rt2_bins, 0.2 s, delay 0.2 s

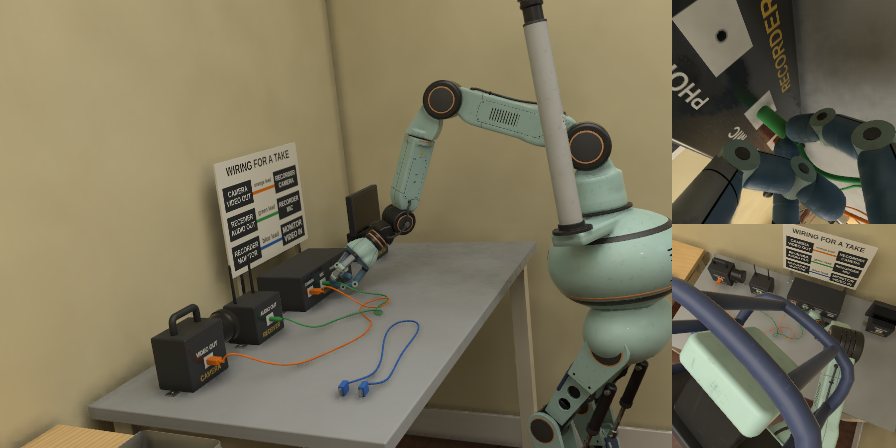R 499 437 48, 37 75 -55, -92 19 -35, 17, tips 0 27 100, 8 6 141, -9 7 141. Base. Camera -947 1654 587, 74 -64 -20, -67 -73 -12

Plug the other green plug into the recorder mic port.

0 123 126 127 128 128 128 255 128 128 128 128 128 128 128 128 128 128 128 128
